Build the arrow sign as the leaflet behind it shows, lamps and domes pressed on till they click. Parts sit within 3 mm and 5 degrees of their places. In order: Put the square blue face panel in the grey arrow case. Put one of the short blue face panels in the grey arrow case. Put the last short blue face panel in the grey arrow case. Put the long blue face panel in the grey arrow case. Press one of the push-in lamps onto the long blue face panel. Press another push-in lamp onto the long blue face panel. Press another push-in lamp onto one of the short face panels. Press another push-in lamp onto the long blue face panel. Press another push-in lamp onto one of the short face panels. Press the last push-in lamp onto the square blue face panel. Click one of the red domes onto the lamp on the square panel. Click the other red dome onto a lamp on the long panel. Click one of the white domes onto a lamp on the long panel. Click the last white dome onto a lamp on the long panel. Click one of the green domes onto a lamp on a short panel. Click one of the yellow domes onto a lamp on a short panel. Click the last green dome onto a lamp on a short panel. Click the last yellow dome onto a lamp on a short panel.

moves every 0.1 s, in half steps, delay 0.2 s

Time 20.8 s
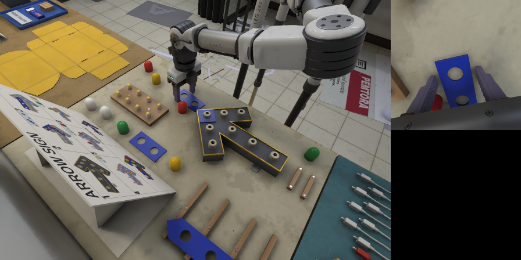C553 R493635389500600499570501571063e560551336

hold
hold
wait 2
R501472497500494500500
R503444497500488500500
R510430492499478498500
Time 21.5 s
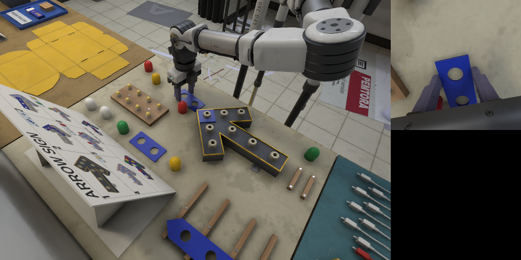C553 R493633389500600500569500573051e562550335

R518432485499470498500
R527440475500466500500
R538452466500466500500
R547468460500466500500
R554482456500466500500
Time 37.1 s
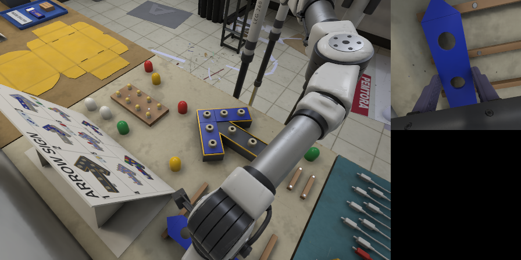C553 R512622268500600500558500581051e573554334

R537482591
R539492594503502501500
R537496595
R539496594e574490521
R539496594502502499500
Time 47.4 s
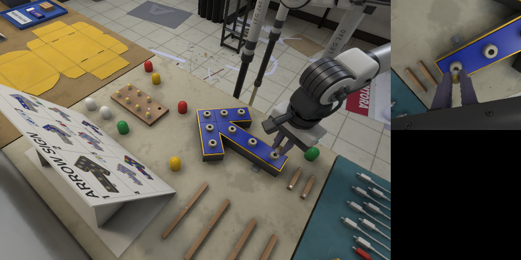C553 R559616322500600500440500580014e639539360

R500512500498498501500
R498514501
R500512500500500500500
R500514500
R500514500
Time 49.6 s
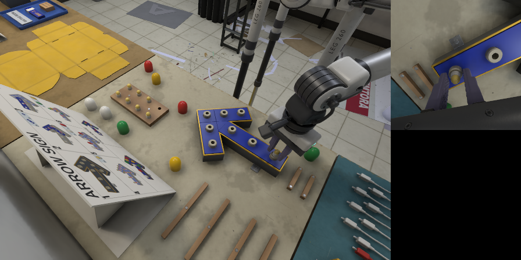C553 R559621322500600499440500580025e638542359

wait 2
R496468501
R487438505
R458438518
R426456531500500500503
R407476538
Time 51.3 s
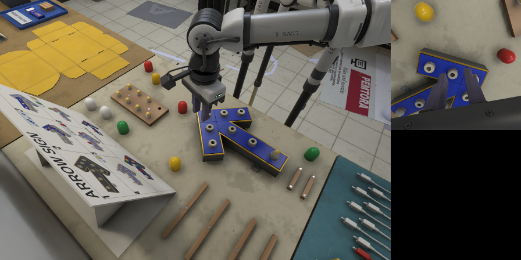C553 R498608347500600499440500580028e589534337

R402502540
R402506540
R406516539
R419542534
R437564526
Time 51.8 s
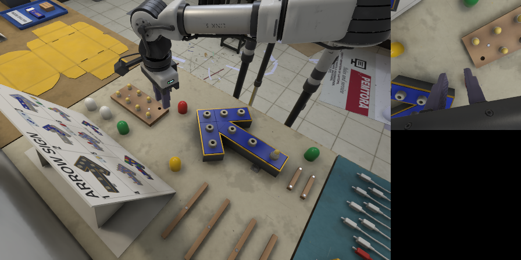C553 R472611358500600500440500580028e560536337

R465566516
R488554507
R498530501
R500510500
hold
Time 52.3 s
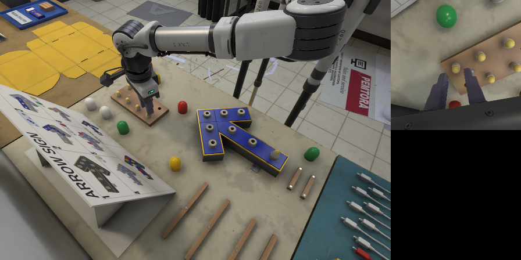C553 R465624361500600500440500580028e550544339

hold
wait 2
R497518499
R497534499
R498532501
R500522500
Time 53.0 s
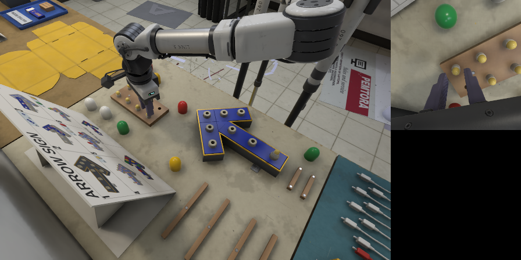C553 R465627361500600500440500580028e549546339

R500512500
hold
hold
R500500500500500500479
hold
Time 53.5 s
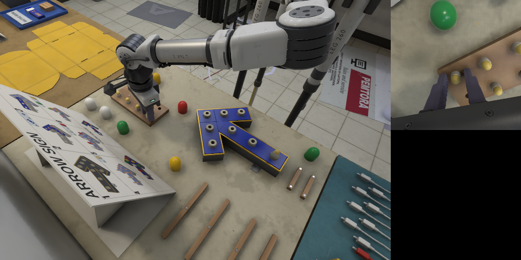C553 R465631361500600500440500580028e549548339

hold
hold
hold
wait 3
R502464499
R507430497
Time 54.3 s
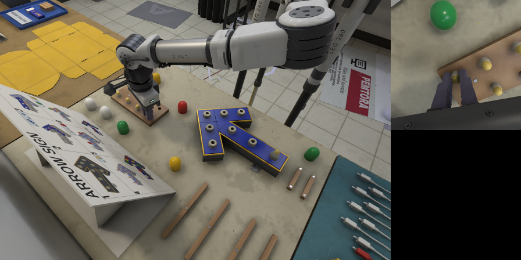C553 R465631361500600500440500580014e549548339

R532420488e542462492
R560432479
R583456470
R597480467
R604494464
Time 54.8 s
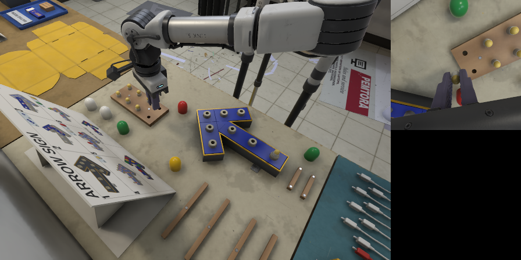C553 R479613356499600499440500580014e563538336

R604498464501500497500
R604500464
R602500465502500499500
R601500463
R603500462
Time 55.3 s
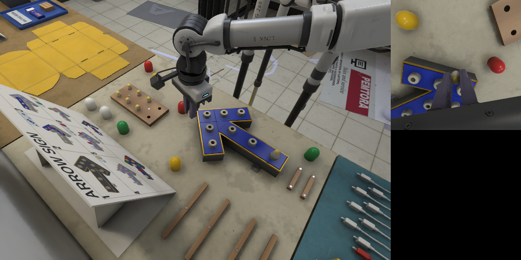C553 R505613347500600500440500580014e593535337

R603500462
R602500465e599502541
R600502466
R594506466
R573514474
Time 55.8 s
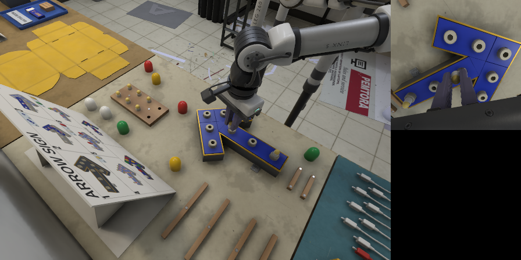C553 R533613337500600500440500580014e621535348

R547522484
R522516491
hold
hold
R500500500
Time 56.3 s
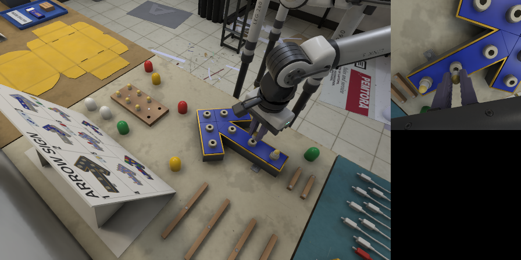C553 R545616333500600500440500580014e630536353

hold
R500506500
R498512501498500501500
R498514501
R498514501
R500514500
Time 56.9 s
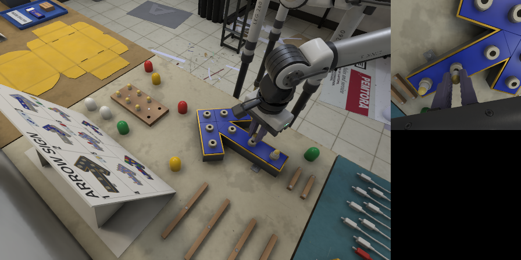C553 R545619333500600499440501580014e630537353

R500514500
R500516500
R500514500
R500516500
R500520500
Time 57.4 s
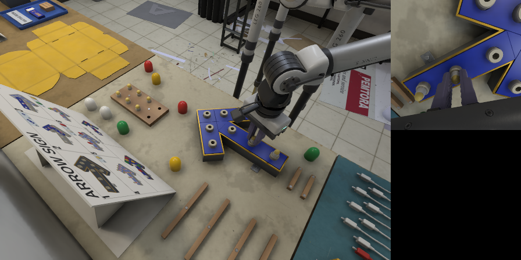C553 R545621333500600499440501580014e629538352

hold
hold
R500508500
R500498500
R500496500
hold
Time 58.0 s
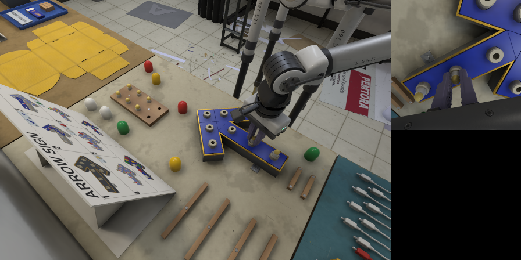C553 R545622333500600499440501580014e630538352

hold
R498498501500500500511
R498500501
hold
R500500500
hold
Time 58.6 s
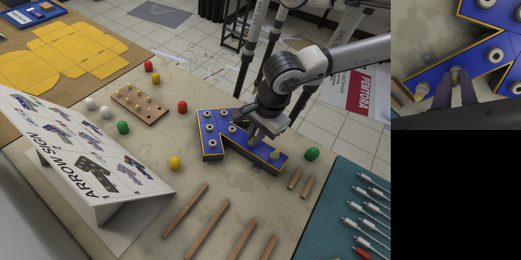C553 R545622333500600499440501580025e629538352

hold
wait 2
R498468501
R493438503500502500500
R470430518500506500500
R444440532500506500503
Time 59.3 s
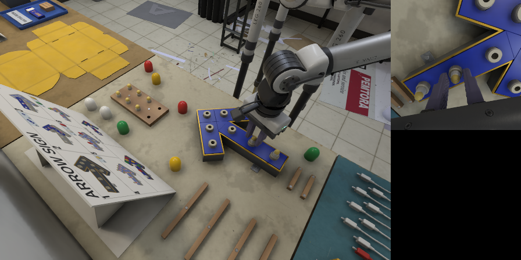C553 R544615333500600499440501580025e630535353

R422462543502506499500
R414484548502508499500
R410496550500508500500
R410498550500508500500
R410500550500508500500
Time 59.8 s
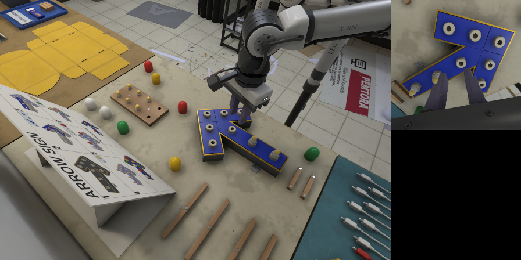C553 R524606345500600499446501584028e612529345

R410502550500506500500
R410500550501506502500
R410500550501508502500
R411500552500508500500
R411500552500506500500
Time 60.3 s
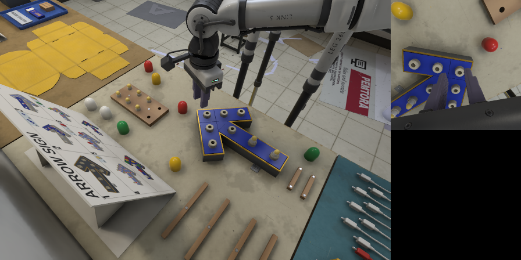C553 R501606357500600500451500587028e584529338

R410500550500506500500e397514501
R410504550501508502500
R412516549501508502500
R417530545500508500500
R435554536500508500500
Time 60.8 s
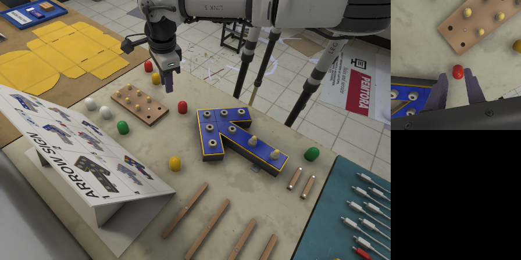C553 R476606371500600500457500590028e556533339

R454572526499506503500
R475570514499504503500
R491554505
R498528501501502502500
R502508499
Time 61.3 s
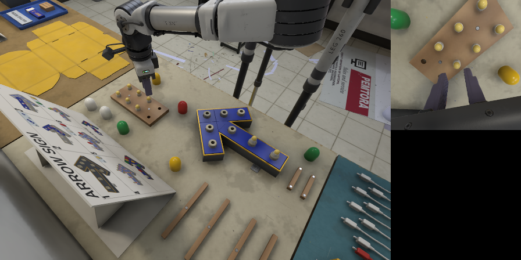C553 R463623379500600500462500592028e542542342

hold
hold
R498518501
R498534501
R498532501
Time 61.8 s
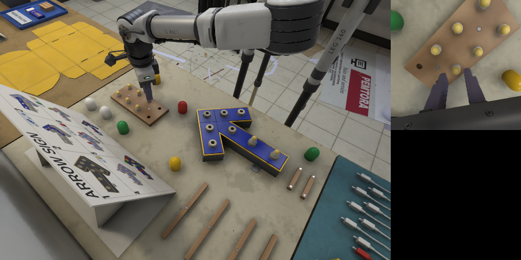C553 R463624379500600500463500593028e542544342

R500522500
R500512500
hold
hold
R500498500500500500479
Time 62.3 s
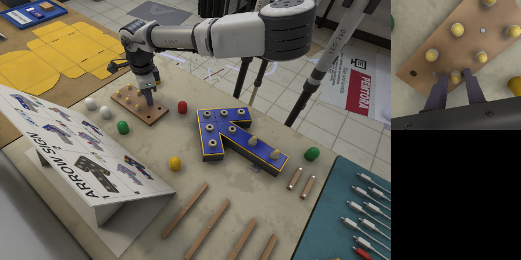C553 R463631379500600500462500593028e541546342

hold
hold
hold
hold
hold
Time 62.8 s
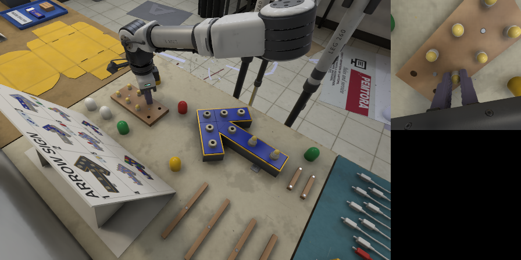C553 R463631379500600500463500593015e541546342

R502468499
R506436498
R528424494
R555432487
R579454482
R593476479
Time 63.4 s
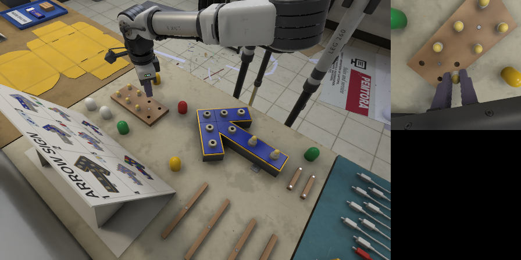C553 R469616377499600500463500593014e549537340

R601490478
R603498477
R601500478
R601500478e608496501
R601500478
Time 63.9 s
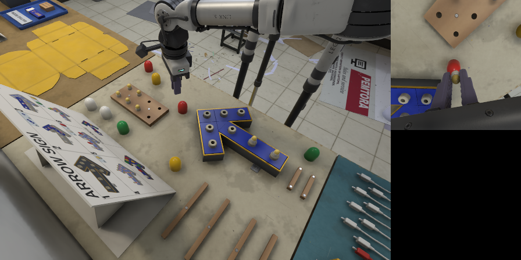C553 R493613372499600500463500593014e576532337

R601500478
R601500478
R601502478
R598504477502500499500
R591506480
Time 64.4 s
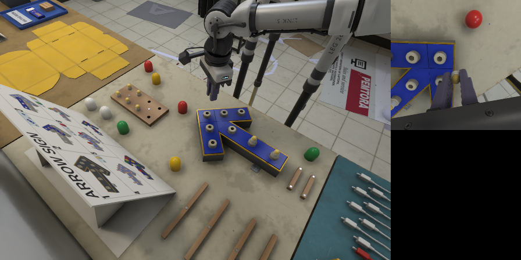C553 R524613365499600499463500593014e608530343

R570514486
R543520490
R521514494
hold
hold
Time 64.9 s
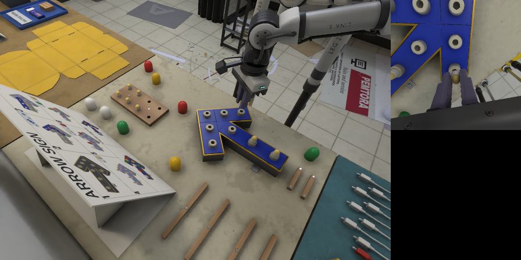C553 R540616361500600500463500593014e625531351

hold
R500506500
R500512500498500501500
R498514501
R498514501
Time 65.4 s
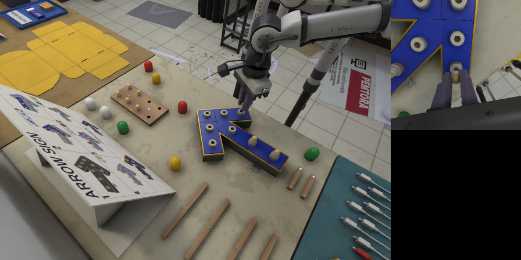C553 R540618361500600499463500593014e625531351

R500514500
R500514500
R500514500
R500514500
R500516500
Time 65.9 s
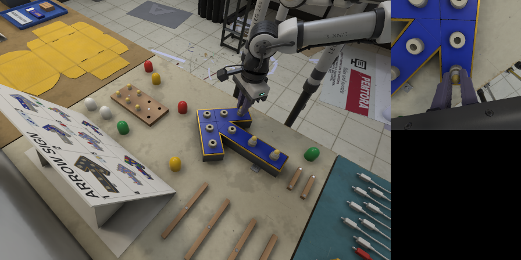C553 R540621361500600499463501593014e624533350

R500520500
hold
R500516500
R500504500
R500494500
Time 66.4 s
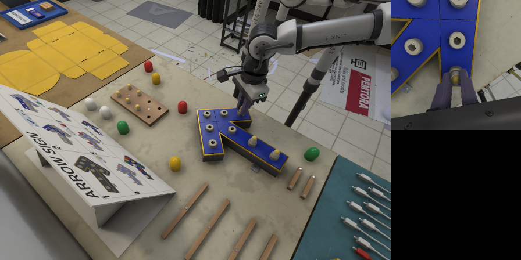C553 R540622361500600499463501593015e624533350

R500492500
hold
hold
R500496500500500500510
R500500500
hold
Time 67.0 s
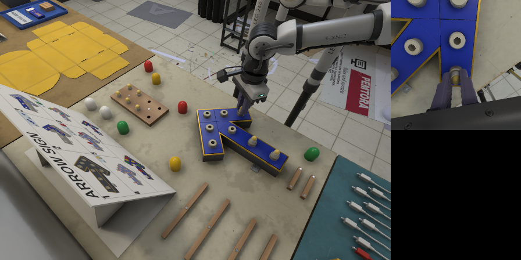C553 R540622361500600499463501593014e624533350

hold
hold
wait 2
R486476492
R468456484
R439466470
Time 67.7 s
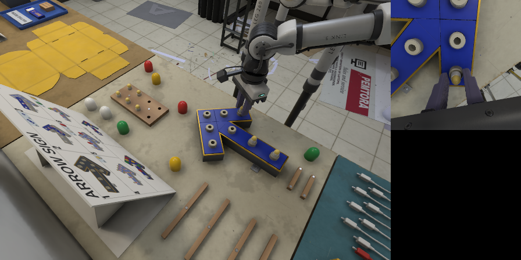C553 R539620361500600499463501593024e624532350

R412488461500500500503
R397498467
R395500478
R395500494500500500500
R393502507
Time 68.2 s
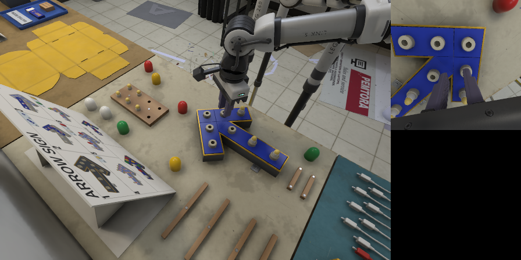C553 R519615353500600500462500593024e602533340

R392502516
R393500524
R396500530
R396500531
R397500533
